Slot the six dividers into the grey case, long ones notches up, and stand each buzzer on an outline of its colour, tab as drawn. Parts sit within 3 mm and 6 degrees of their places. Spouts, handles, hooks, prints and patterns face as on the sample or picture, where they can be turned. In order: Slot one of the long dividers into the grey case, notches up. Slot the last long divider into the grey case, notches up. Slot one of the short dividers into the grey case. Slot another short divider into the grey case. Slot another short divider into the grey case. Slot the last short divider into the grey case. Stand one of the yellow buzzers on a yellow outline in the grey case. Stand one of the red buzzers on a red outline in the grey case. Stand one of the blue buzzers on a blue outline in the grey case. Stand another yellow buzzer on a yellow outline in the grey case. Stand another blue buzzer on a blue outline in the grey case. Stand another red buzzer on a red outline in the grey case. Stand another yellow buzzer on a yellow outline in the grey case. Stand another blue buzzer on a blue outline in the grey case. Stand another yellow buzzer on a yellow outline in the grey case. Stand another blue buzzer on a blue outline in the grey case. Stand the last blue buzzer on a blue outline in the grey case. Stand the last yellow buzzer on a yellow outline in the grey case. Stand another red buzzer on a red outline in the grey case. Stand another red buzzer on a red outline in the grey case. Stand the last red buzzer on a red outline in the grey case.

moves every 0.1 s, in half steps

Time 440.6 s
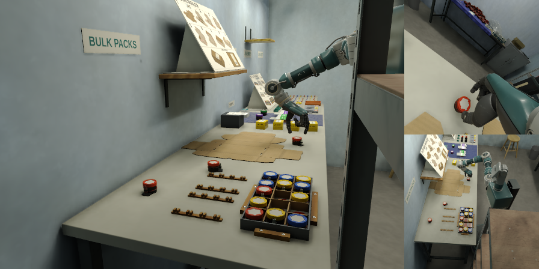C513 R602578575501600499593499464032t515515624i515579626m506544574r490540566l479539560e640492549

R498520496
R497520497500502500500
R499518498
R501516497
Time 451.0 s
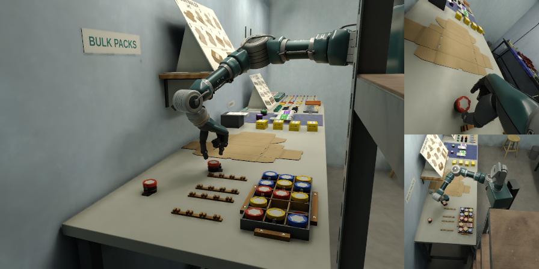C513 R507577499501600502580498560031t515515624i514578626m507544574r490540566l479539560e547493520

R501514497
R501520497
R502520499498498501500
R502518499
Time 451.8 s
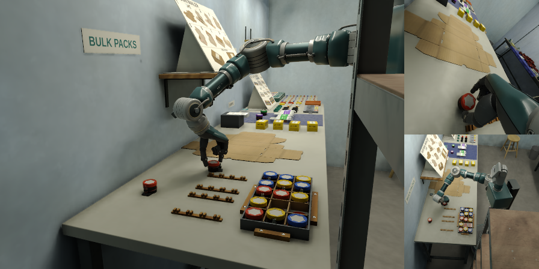C513 R506584498501600501580499560029t515516624i515577626m507544574r490540566l479539560e546496519

hold
Rt500504500i500494500
R501498497t500504500i500494500
Rt501500500i500498499
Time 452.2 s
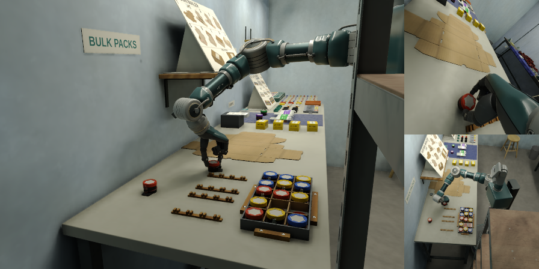C513 R506584499501600501580499560024t515519624i514572626m507544574r490540566l479539560e546497519

Rt500505499i501493498m500500499r500500499l500501499
Rt501511498i502488497m500500497r500500497l501500497
R502490499t501513498e497492497
R503476497m500500497r500500497l501501497
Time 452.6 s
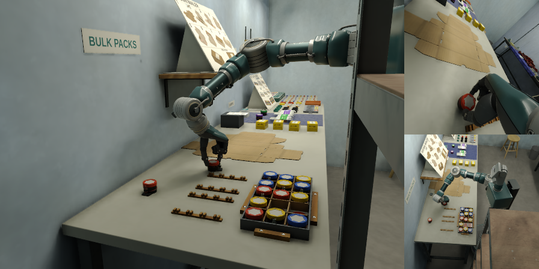C513 R506583499501600501580499560023t515520624i515570625m507544571r490540564l479539557e546496518

R502452495t500511498i501490498m500500497r500500497l501501497
R506436489500496500500t500510498i501490498m500500497r500500497
R517440464500484500500m500500497r500500497l500500498
R529458434502470499500t501509499i501491499m500500497r500500497l500500498
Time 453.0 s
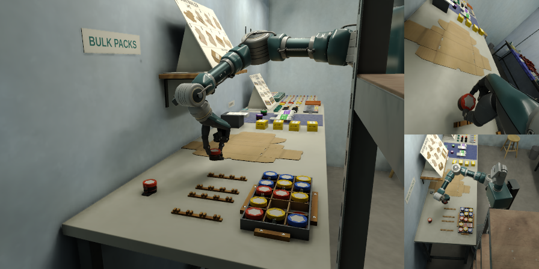C513 R509571494501600501575499566023t515520624i515570625m507544568r490540560l479540554e548489520

R541480402502456499500m500500497l500500498
R551492380500446500500m500500497r500501497l500501498
R557500373500440500500e461492439
R559500373500440500500i501491498m500501498l500501499e459494429
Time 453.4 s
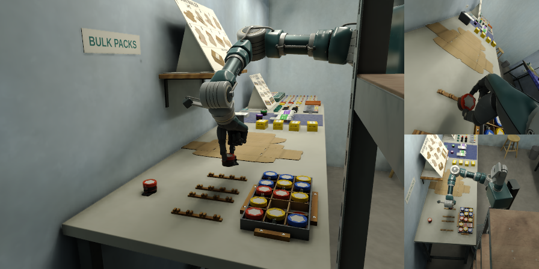C513 R519570470500600502544498590023t515520624i515571626m507544564r491541557l479541552e542486511

R559500373499440498500e459498418
R559500373499440498500m500501498r499501499l500501499e460502406
R556498372500440500500e462502392
R558500371500440500500
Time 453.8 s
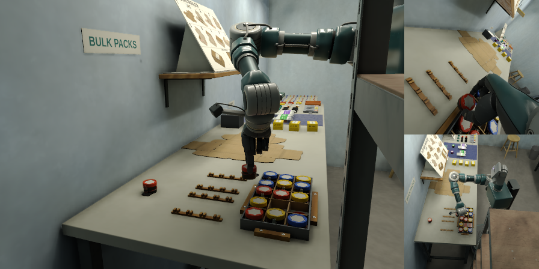C513 R531570444500600502502498600023t515520624i515570625m507545562r490542556l478542551e533486491

R557500373499442498500r500502499
R556500380499444498500e487524388
R546506402500454500500e492552420
R533514428498466501500
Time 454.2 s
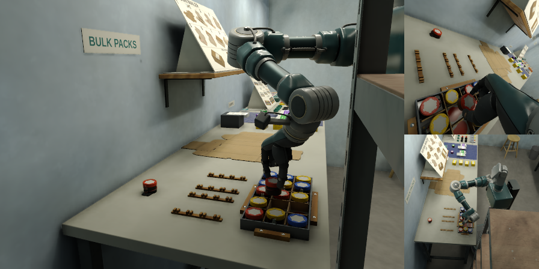C513 R542571421500600502465498594023t515520624i515570625m507545562r490543556l478542551e530492468

R518514461497482499500e501556482
R509512485500492500500e501548502
hold
hold
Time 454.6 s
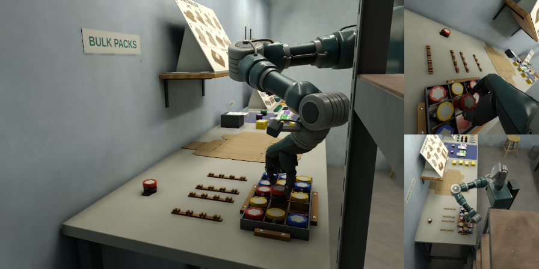C513 R543573418499600502460498591023t515520624i515570625m507545562r490543556l478542551e530501465

hold
hold
R500512500498500501500e501518508
R500522500498498501500e502528510
R501530502e505542511
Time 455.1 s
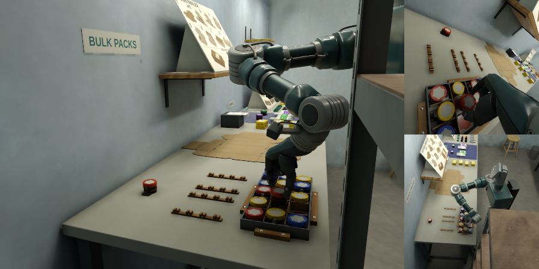C513 R543575418499600501459499591023t515520624i515570625m507545562r490543556l478542551e530504466

R501528502e508550512
R503528501e509548509
R502524499e508538507
R502518499e505526506
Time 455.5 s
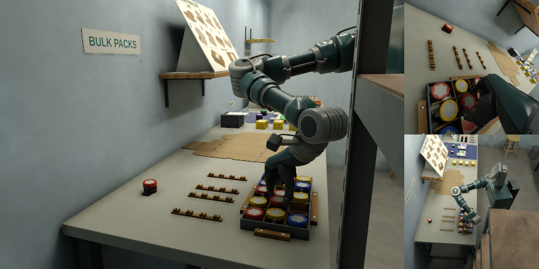C513 R543581418499600501459499591023t515520624i515570625m507545562r490543556l478542551e532513468

R502512499e505522506
hold
hold
hold
R502500499500498500500t500505499i500496499
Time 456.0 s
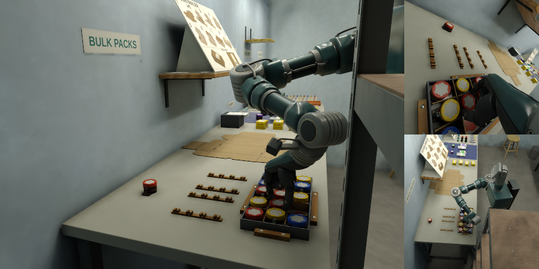C513 R543583418499600501459499591023t515520624i515570625m507545562r490543556l478542551e532516469

Rt501500500i500500501
Rt500499500i500501500
Rt500498500i500502500
Rt500498500i500503500
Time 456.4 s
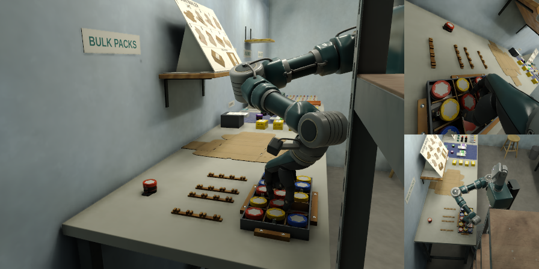C513 R543583418499600501458499591025t515518624i514572626m507545562r490543556l478542551e532516469

R499498498t500497500i500503500
R501490497t500494500i500507500m500499504r500498504l500499503
R499480498i501506500m500498507
R489462505t500499500m500499508r500498507l501498506e491454504
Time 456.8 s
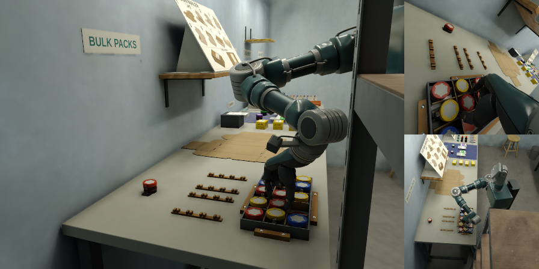C513 R542581418499600501458499591033t515514624i515578626m507544566r490541558l478541553e532514469

R471450513i500501500m500499507r500500504l500499504e486420513
R438458528500502500500i500499500m499500505r500500504l500500503e489408529
R410476543t500501500r500500502l500500502e497432552
R390488554t500501500r500500502e504458562
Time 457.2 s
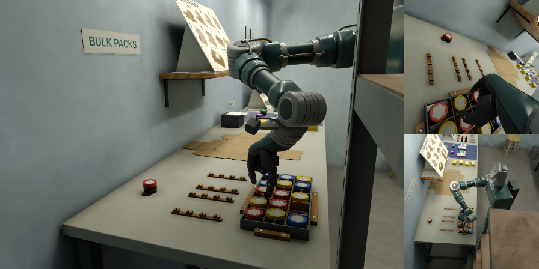C513 R533573422499600501459499591031t515515624i515579626m506543573r490541563l478540557e530499475

R383496557m500500501r500500502
R381498556l500500501
R381500556r500499501
R382500555r500499501
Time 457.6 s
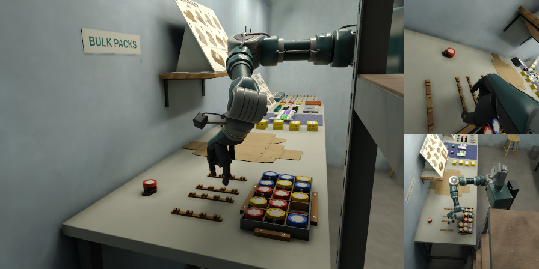C513 R508572434500600501459499591031t515515624i515578626m506543574r490541565l478540558e532494486

R381500556
R381500556l501499501
R381500556502500504500
R384500555
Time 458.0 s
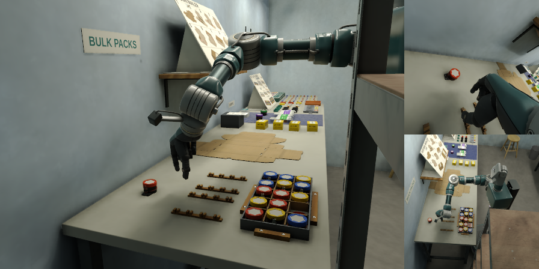C513 R480572448500600501459499591031t515515624i515578626m506543574r490540566l479539559e532493489

R390504552
R411514540
R436522529
R468522512501500502500
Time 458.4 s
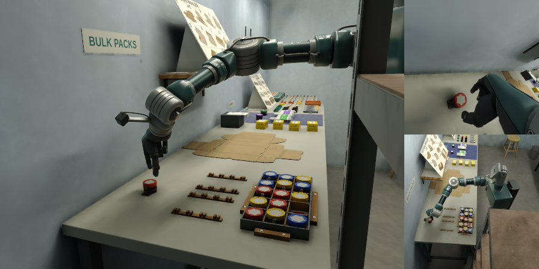C513 R460575457499600501459499591031t515515624i515578626m506543574r490540566l479539560e531498484

R490516502
R500508496
hold
hold
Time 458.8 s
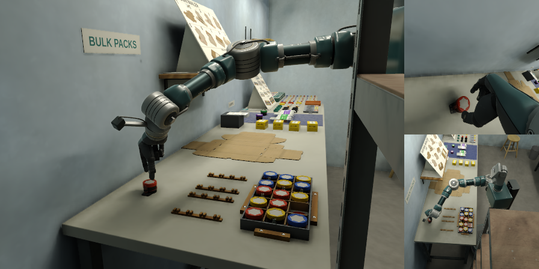C513 R458577458499600501459499591031t515515624i515578626m506543574r490540566l479539560e531500483

hold
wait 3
R505498496
hold
hold
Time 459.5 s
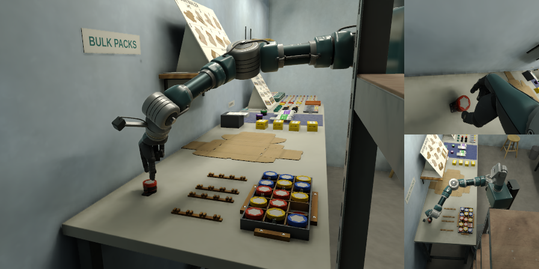C513 R458577457499600501459499591031t515515624i515578626m506543574r490540566l479539560e531500483

hold
R501508502
R501516502
R502522499
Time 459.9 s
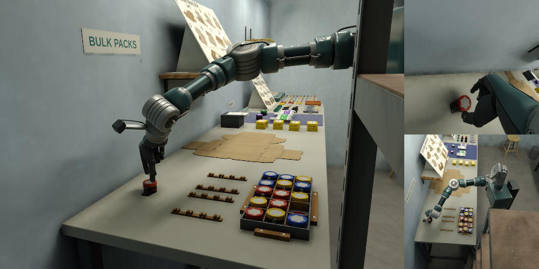C513 R458579458499600501459499591031t515515624i515578626m506543574r490540566l479539560e531501483

R502520499500502500500
R502518499
R502516499
R502512499
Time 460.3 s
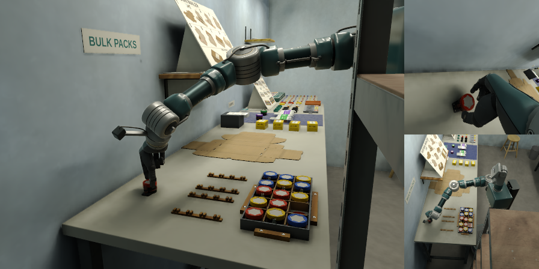C513 R458583458499600501460499592031t515515624i515578626m506543574r490540566l479539560e531503481

R502506499t500503500i500497500
R502502499t500505500i500494500
R501500497500498500500
Rt500504500i500494500
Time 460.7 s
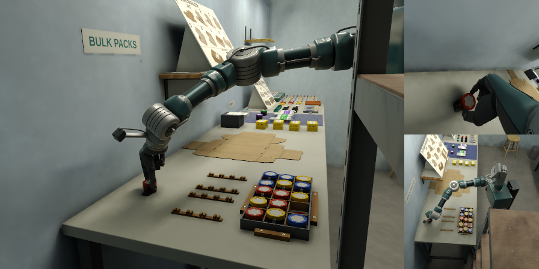C513 R458584458499600501459499591024t515519624i515573626m506543574r490540566l479539560e531504481

Rt500504500i500494500
Rt500501500i500497499
Rt501507499i501492498m500500499r500500499l500500499
R504496498t501512498i501487497m500500497r500500497l500500497
R504488498t501513497l501500497
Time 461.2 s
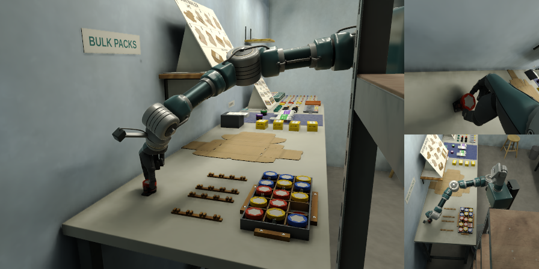C513 R458584458499600501459499591023t515520624i515571625m506543574r490540566l479539559e531504481

R504476498m500500497r500500497
R505454498t500511498i501489498m500500497r500500497l501501497
R513436494m500500497r500500497
R540440482t500510499m500500497r500500497
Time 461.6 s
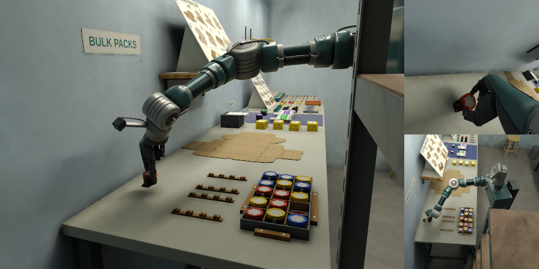C513 R459575458499600501459499591022t515520624i515571625m506543569r490540561l479540555e531498484

R572458465i502490498m500500497r500500497l500500498
R602480454m500500497l500500498
R618492446
R628500442t501510498m500501497r500501498l500501498
